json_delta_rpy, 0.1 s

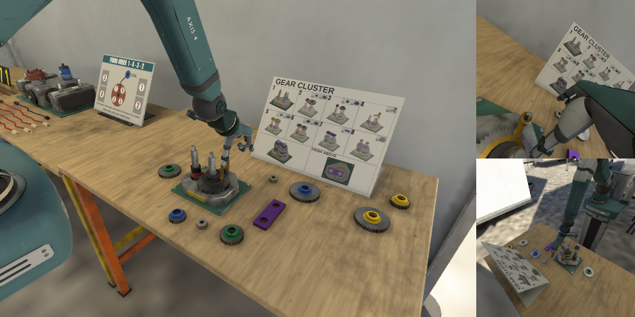R 607 43 115, 4 9 -100, 100 -8 3, 70, tips 15 -12 123, 15 104 124, 7 43 74. Base. Camera 105 -408 529, 63 57 -53, 66 -75 -2

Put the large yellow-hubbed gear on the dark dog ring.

{"arm": {"position": {"x": 3.9, "y": -11.1, "z": 1.0}, "rotation": {"roll": 1.2, "pitch": -0.5, "yaw": -2.5}, "grip": 0.71, "thumb": {"thumb_x": 0.0, "thumb_y": 2.3, "thumb_z": 0.6}, "index": {"index_x": -0.5, "index_y": -4.3, "index_z": 0.7}}}
